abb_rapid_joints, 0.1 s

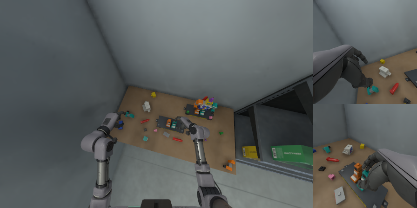R joints -9 3 98 41 -57 -12, 412 -163 138, -7 50 -86, 98 18 3, 40, tips 15 20 124, 23 73 125, 5 77 129, -11 40 66, -27 38 59. L joints -21 3 136 19 -59 0, 403 214 329, 30 -29 -91, -94 7 -33, 31, tips 15 -14 125, 23 -78 126, 5 -44 74, -11 -40 66, -27 -38 60. Torso joints 669. Base. Head 0 66. Camera 219 0 979, 41 0 -91, 0 -100 0
T_ROB_R: MoveAbsJ [-8.9,3.5,98.2,41.1,-56.6,-12.0], vmax, fine, tool0;
T_ROB_R: g_MoveTo 39.6;
T_ROB_R: Set_thumb [14.9,20.4,124.1];
T_ROB_R: Set_index [22.8,73.1,125.1];
T_ROB_R: Set_middle [5.0,76.9,128.9];
T_ROB_R: Set_ring [-11.3,40.2,65.6];
T_ROB_R: Set_little [-27.1,37.8,59.1];
T_ROB_L: MoveAbsJ [-20.6,3.4,135.9,19.2,-59.1,0.3], vmax, fine, tool0;
T_ROB_L: g_MoveTo 31.5;
T_ROB_L: Set_thumb [15.1,-14.4,124.5];
T_ROB_L: Set_index [23.3,-78.3,125.7];
T_ROB_L: Set_middle [5.0,-43.6,74.3];
T_ROB_L: Set_ring [-11.3,-40.4,66.1];
T_ROB_L: Set_little [-27.1,-37.9,59.7];
Set_torso [669.0];
Set_base [0.0,0.0,0.0];
Set_head [0.1,66.0];

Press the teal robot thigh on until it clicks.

T_ROB_R: MoveAbsJ [-8.9,3.3,99.5,40.3,-58.2,-10.5], vmax, fine, tool0;
T_ROB_R: g_MoveTo 41.9;
T_ROB_R: Set_thumb [15.0,20.2,124.2];
T_ROB_R: Set_index [22.5,73.2,125.0];
T_ROB_R: Set_middle [5.0,81.1,129.7];
T_ROB_R: Set_ring [-11.4,40.2,65.7];
T_ROB_R: Set_little [-27.4,38.1,58.6];
T_ROB_L: MoveAbsJ [-20.6,3.4,136.0,19.2,-59.1,0.2], vmax, fine, tool0;
T_ROB_L: g_MoveTo 31.9;
T_ROB_L: Set_thumb [15.1,-13.8,124.5];
T_ROB_L: Set_index [23.1,-78.4,125.7];
T_ROB_L: Set_middle [5.0,-43.6,74.4];
T_ROB_L: Set_ring [-11.5,-40.3,66.2];
T_ROB_L: Set_little [-27.4,-37.9,59.8];
Set_base [0.2,0.1,0.0];
